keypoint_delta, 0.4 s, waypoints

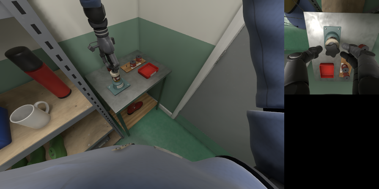R -183 376 479, 0 100 0, -66 1 75, 57, tips 0 -40 177, 15 39 178, -15 39 179. Base. Camera 1397, 0 82 58, 100 0 0

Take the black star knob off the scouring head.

R500500501493501508508501491t500506500i500493500m500493500 B500500500
